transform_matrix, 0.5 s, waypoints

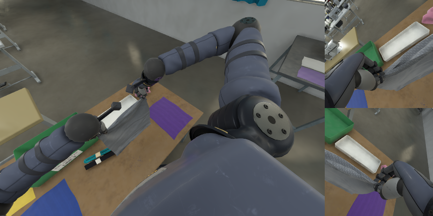R 446 -198 367, -9 -1 -100, 98 15 -9, 0, tips 17 44 122, 22 58 125, 4 55 124, -13 51 122, -27 53 110. L 411 35 340, -8 -1 -100, -99 -15 8, 0, tips 16 -43 123, 22 -55 126, 4 -52 124, -13 -48 121, -27 -50 110. Base. Head -40 56. Camera 106 -46 800, 43 -36 -83, -64 -77 0
right matrix: -0.149 0.985 -0.088 0.446 0.989 0.148 -0.012 -0.198 0.002 -0.089 -0.996 0.367; gripper: 0.000; thumb: 0.017 0.044 0.122; index: 0.022 0.058 0.125; middle: 0.004 0.055 0.124; ring: -0.013 0.051 0.122; little: -0.027 0.053 0.110
left matrix: 0.151 -0.985 -0.083 0.411 -0.989 -0.150 -0.012 0.035 -0.001 0.084 -0.996 0.340; gripper: 0.000; thumb: 0.016 -0.043 0.123; index: 0.022 -0.055 0.126; middle: 0.004 -0.052 0.124; ring: -0.013 -0.048 0.121; little: -0.027 -0.050 0.110
base: 0.000 0.000 0.000
head: -0.695 0.976

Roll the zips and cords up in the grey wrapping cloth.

right matrix: -0.148 0.984 -0.104 0.442 0.989 0.147 -0.013 -0.199 0.002 -0.104 -0.995 0.380; thumb: 0.018 0.056 0.117; index: 0.021 0.047 0.121; middle: 0.004 0.051 0.123; ring: -0.013 0.052 0.122
left matrix: 0.145 -0.984 -0.104 0.408 -0.989 -0.144 -0.013 0.035 -0.003 0.105 -0.994 0.352; thumb: 0.017 -0.059 0.117; index: 0.020 -0.042 0.121; middle: 0.004 -0.048 0.122
